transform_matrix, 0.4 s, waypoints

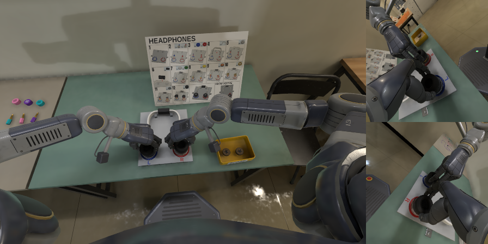R 342 -20 862, 0 1 -100, 0 100 1, 49, tips 14 14 125, 24 78 126, 6 78 125, -10 43 56, -22 42 51. L 340 112 860, 0 0 -100, 0 100 0, 48, tips 15 -13 124, 25 -76 125, 6 -77 126, -10 -43 56, -22 -42 51. Base. Head -5 60. Camera 99 -6 1456, 50 -4 -87, -9 -100 0
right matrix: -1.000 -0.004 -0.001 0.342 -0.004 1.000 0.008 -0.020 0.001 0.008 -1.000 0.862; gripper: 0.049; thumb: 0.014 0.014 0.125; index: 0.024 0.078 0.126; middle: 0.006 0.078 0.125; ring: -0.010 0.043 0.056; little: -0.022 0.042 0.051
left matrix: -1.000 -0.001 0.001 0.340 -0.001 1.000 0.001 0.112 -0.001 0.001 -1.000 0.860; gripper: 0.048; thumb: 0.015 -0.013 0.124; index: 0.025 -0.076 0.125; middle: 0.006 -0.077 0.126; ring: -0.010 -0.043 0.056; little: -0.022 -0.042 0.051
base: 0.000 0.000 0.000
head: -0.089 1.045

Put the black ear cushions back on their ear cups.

right matrix: -1.000 -0.005 -0.001 0.342 -0.005 1.000 0.003 -0.020 0.001 0.003 -1.000 0.858; gripper: 0.034; thumb: 0.017 0.036 0.121; index: 0.023 0.068 0.124; middle: 0.006 0.069 0.123; ring: -0.010 0.042 0.056; little: -0.021 0.042 0.051
left matrix: -1.000 0.000 0.001 0.340 0.000 1.000 0.001 0.112 -0.001 0.001 -1.000 0.859; gripper: 0.033; thumb: 0.018 -0.035 0.120; index: 0.023 -0.064 0.123; middle: 0.006 -0.066 0.123; ring: -0.010 -0.043 0.055; little: -0.021 -0.041 0.052
head: -0.085 1.028
